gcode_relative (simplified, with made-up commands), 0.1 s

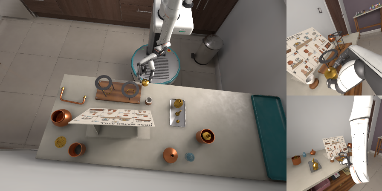R 563 -158 71, 85 5 -52, 9 -100 4, 25, tips 21 35 177, 22 99 178, 9 64 89, -14 60 80, -31 59 72. Base. Camera 1019 -199 940, -36 3 -93, -3 100 5

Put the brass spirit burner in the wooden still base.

G91 G1 X-13.3 Y-18.6 Z-3.0 A0.5 B-1.3 C-2.2 S9.4
